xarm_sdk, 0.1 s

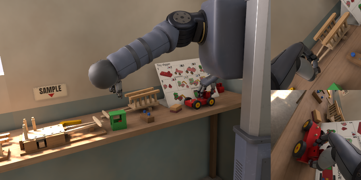R 529 -68 57, 23 4 -97, -13 99 1, 45, tips 15 17 124, 23 77 125, 6 77 126, -10 40 66, -22 39 59. L 385 463 134, 9 -11 -99, -99 9 -10, 0, tips 20 -41 101, 17 -61 128, 5 -45 90, -10 -40 66, -22 -39 60. Base. Camera -732 455 443, 97 -6 -24, -8 -99 -7
right.set_servo_cartesian([529.2, -68.2, 56.9, 179.2, 13.4, -172.6])
right.set_gripper_position(400)
right.move_thumb(14.9, 16.5, 124.4)
right.move_index(23.4, 76.6, 125.2)
right.move_middle(6.4, 76.8, 125.5)
right.move_ring(-9.9, 40.2, 65.8)
right.move_little(-21.7, 38.9, 59.5)
left.set_servo_cartesian([385.1, 463.3, 134.3, -174.2, -5.6, -95.5])
left.set_gripper_position(0)
left.move_thumb(19.6, -40.8, 101.1)
left.move_index(16.7, -61.1, 127.8)
left.move_middle(4.7, -44.6, 90.3)
left.move_ring(-10.2, -40.0, 65.9)
left.move_little(-22.3, -38.9, 59.9)
base.move(0.0, 0.0, 0.0)

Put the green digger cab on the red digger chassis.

right.move_thumb(14.3, 15.7, 124.6)
right.move_index(23.4, 76.7, 125.1)
right.move_middle(7.1, 76.8, 125.6)
right.move_little(-21.5, 38.8, 59.5)
left.set_gripper_position(781)
left.move_thumb(15.5, 8.3, 124.0)
left.move_index(21.4, -101.6, 125.8)
left.move_middle(6.0, -98.1, 124.9)
left.move_ring(-10.3, -40.0, 65.8)
left.move_little(-22.2, -38.9, 60.6)
base.move(0.1, 0.0, 0.0)
